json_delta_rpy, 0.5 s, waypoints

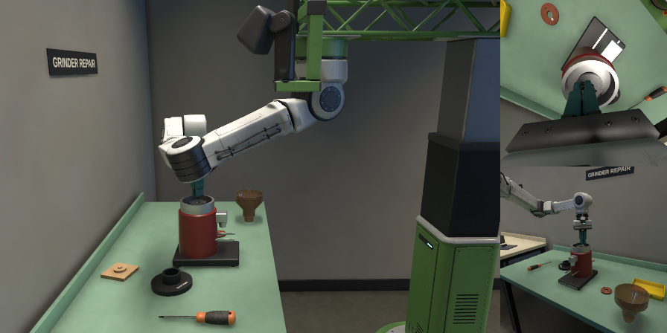R 678 -228 233, 0 0 -100, -72 69 0, 7. Base. Camera 541 1062 640, -3 -97 -24, -100 3 0

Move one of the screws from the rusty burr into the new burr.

{"arm": {"position": {"x": 0.4, "y": -1.3, "z": -3.8}, "rotation": {"roll": 0.0, "pitch": -0.1, "yaw": -0.2}, "grip": 0.00}}
